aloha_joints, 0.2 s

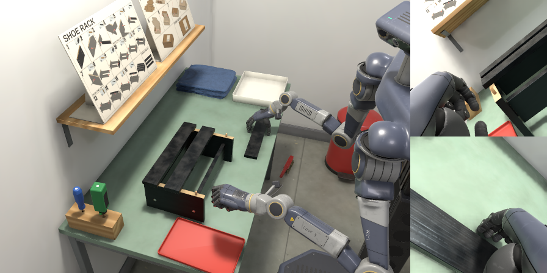R joints 69 20 -42 80 32 -63 -32, 480 -413 14, 1 0 -100, 100 1 1, 80, tips 15 -1 124, 21 94 126, 4 94 125, -12 95 121, -27 96 107. L joints 101 37 -115 114 6 -28 29, 502 219 159, 54 -9 -83, -82 14 -55, 7, tips 18 -31 106, 18 -63 108, 6 -44 74, -10 -40 66, -21 -39 60. Torso joints 641. Base. Camera 289 1013 1093, 25 -75 -62, -95 -32 0
[1.758, 0.652, -2.005, 1.982, 0.097, -0.482, 0.513, 0.07, 0.018, -0.031, 0.106, 0.018, -0.063, 0.108, 0.006, -0.044, 0.074, -0.010, -0.040, 0.066, -0.021, -0.039, 0.060, 1.207, 0.346, -0.738, 1.404, 0.561, -1.091, -0.559, 0.84, 0.015, -0.001, 0.124, 0.021, 0.094, 0.126, 0.004, 0.094, 0.125, -0.012, 0.095, 0.121, -0.027, 0.096, 0.107, 0.641, 0.000, 0.000, 0.000]

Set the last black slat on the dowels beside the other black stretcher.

[1.757, 0.652, -2.004, 1.983, 0.097, -0.483, 0.513, 0.07, 0.018, -0.031, 0.106, 0.018, -0.063, 0.108, 0.007, -0.043, 0.074, -0.010, -0.040, 0.066, -0.021, -0.039, 0.060, 1.205, 0.348, -0.738, 1.399, 0.560, -1.094, -0.556, 0.75, 0.015, 0.004, 0.124, 0.021, 0.090, 0.126, 0.004, 0.089, 0.125, -0.012, 0.090, 0.121, -0.027, 0.092, 0.109, 0.641, 0.000, 0.000, 0.000]
